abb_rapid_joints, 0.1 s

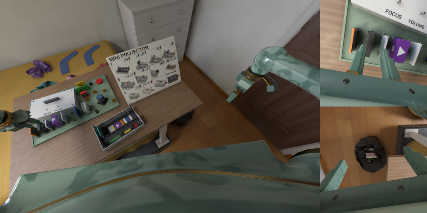R joints 35 69 -43 99 103 -101 20, 400 -441 981, 0 0 -100, -56 83 0, 110. L joints 9 47 10 73 71 -90 -149, 403 607 903, 24 9 -97, 40 -91 2, 28. Torso joints 446. Base. Head -8 60. Camera 100 -9 1466, 49 -7 -87, -13 -99 0
T_ROB_R: MoveAbsJ [35.5,69.1,-43.5,98.6,102.7,-101.4,20.1], vmax, fine, tool0;
T_ROB_R: g_MoveTo 110.0;
T_ROB_L: MoveAbsJ [8.7,47.3,9.7,72.6,71.1,-90.4,-148.5], vmax, fine, tool0;
T_ROB_L: g_MoveTo 28.4;
Set_torso [445.7];
Set_base [0.0,0.0,0.0];
Set_head [-7.6,60.3];

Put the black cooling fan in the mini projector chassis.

T_ROB_R: MoveAbsJ [35.4,69.1,-43.5,98.7,102.7,-101.4,20.1], vmax, fine, tool0;
T_ROB_L: MoveAbsJ [9.7,47.5,9.4,70.5,70.1,-88.7,-150.5], vmax, fine, tool0;
Set_base [0.1,-0.1,0.0];
